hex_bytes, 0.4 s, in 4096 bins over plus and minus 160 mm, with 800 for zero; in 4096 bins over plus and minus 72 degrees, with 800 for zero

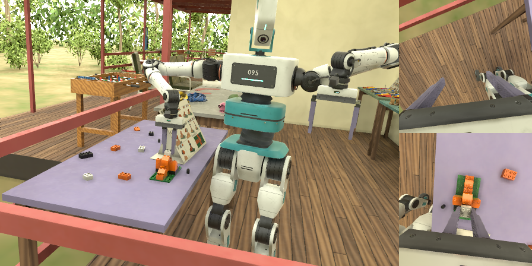R -110 510 1512, -1 100 0, -97 -1 23, 30. L 498 292 1195, 0 100 0, -91 0 42, 128. Base. Camera 618, 2 26 96, 100 -7 0

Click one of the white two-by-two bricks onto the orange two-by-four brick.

81B7FC8927F9803802FFF800800800800800800000800800800
